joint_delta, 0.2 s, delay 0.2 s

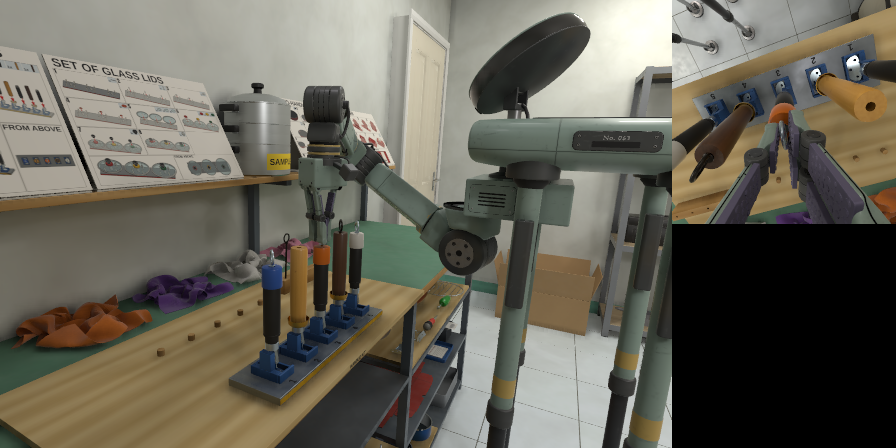R joints 10 119 -61 105 -53 106 -52, 453 308 251, 0 0 -100, 33 94 0, 8. Torso joints 619. Base. Camera 51 986 427, 47 -86 -19, -87 -48 3

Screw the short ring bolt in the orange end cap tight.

R507510494500507490977501 B500500500
